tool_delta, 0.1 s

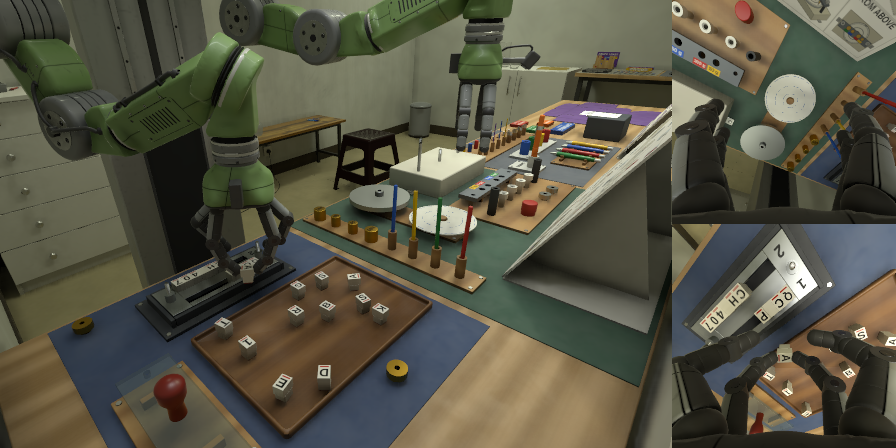R -141 298 482, -4 100 -1, 99 4 15, 46, tips 18 -31 131, 18 31 130, -18 16 149, -18 -15 149. L 241 177 698, 0 100 0, -25 0 -97, 126, tips 18 74 147, 18 -74 147, -18 -74 147, -18 74 147. Base. Camera 1172, -1 45 89, 100 3 0

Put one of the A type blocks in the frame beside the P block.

R516486502503504558501t500500499i500500500m500494498r500506498 L500500500 B500500500
